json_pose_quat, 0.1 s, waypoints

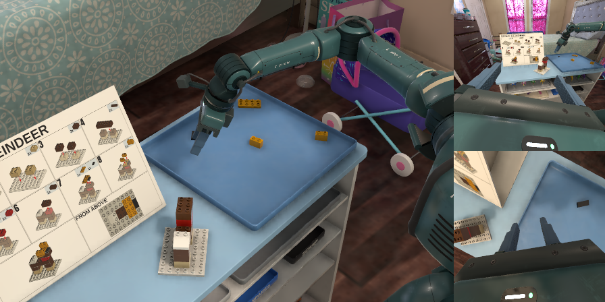R 550 -367 121, 37 -1 -93, -3 -100 0, 43. L 361 292 266, 63 -78 -7, -77 -59 -24, 110. Base. Camera 482 741 1039, 0 -76 -65, -100 -1 2
{"right": {"position": [0.550, -0.367, 0.121], "rotation": [0.002, 0.982, -0.016, 0.186], "gripper": 0.043}, "left": {"position": [0.361, 0.292, 0.266], "rotation": [0.217, 0.616, -0.395, 0.647], "gripper": 0.110}, "base": [0.000, 0.000, 0.000]}

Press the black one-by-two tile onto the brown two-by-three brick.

{"right": {"position": [0.547, -0.447, 0.103], "rotation": [0.001, 0.984, -0.017, 0.178]}}
